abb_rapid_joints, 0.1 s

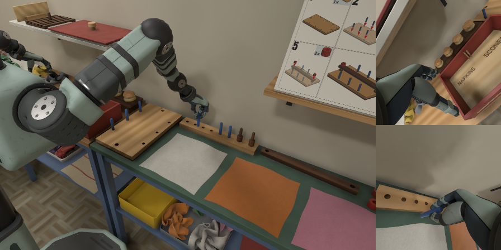R joints 121 15 25 91 45 6 17, 597 -265 117, 1 0 -100, 80 -59 1, 3, tips 12 30 104, 21 46 106, 6 45 105, -9 36 47. L joints 147 9 -67 131 -57 1 -45, 360 422 208, 0 0 -100, -100 0 0, 81, tips 13 10 103, 18 -89 104, 3 -89 105, -11 -90 102. Torso joints 722. Base. Camera -165 -699 694, 69 44 -58, 55 -84 2
T_ROB_R: MoveAbsJ [121.4,14.8,24.6,90.6,44.7,6.1,17.2], vmax, fine, tool0;
T_ROB_R: g_MoveTo 2.9;
T_ROB_R: Set_thumb [11.5,30.2,104.5];
T_ROB_R: Set_index [20.6,46.2,106.3];
T_ROB_R: Set_middle [5.6,45.2,104.8];
T_ROB_R: Set_ring [-8.5,36.1,47.0];
T_ROB_L: MoveAbsJ [147.1,9.1,-66.5,130.6,-57.2,1.1,-45.2], vmax, fine, tool0;
T_ROB_L: g_MoveTo 80.6;
T_ROB_L: Set_thumb [12.6,10.3,103.3];
T_ROB_L: Set_index [17.8,-89.0,104.3];
T_ROB_L: Set_middle [3.4,-89.5,105.3];
T_ROB_L: Set_ring [-10.6,-90.1,102.1];
Set_torso [721.6];
Set_base [0.0,0.0,0.0];

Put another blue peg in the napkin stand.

T_ROB_R: MoveAbsJ [124.0,15.6,25.6,99.1,44.2,10.8,17.3], vmax, fine, tool0;
T_ROB_R: g_MoveTo 0.0;
T_ROB_R: Set_thumb [13.8,44.9,99.2];
T_ROB_R: Set_index [17.7,35.3,102.2];
T_ROB_R: Set_middle [4.9,41.0,102.3];
T_ROB_R: Set_ring [-8.5,36.3,46.8];
T_ROB_L: MoveAbsJ [147.0,9.2,-66.5,130.6,-57.2,1.2,-45.3], vmax, fine, tool0;
